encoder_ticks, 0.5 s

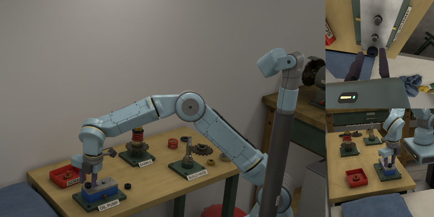R joints -33 46 27 72 -42 77 -75, 476 458 84, 0 1 -100, -91 -42 -1, 37. Torso joints 449. Base. Camera -824 1228 1029, 71 -58 -40, -61 -79 6
1667,2575,2352,2873,1568,2923,1191,37,449,0,0,2048

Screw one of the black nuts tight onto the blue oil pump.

1743,2608,2481,2863,1445,2965,557,37,449,0,0,2048
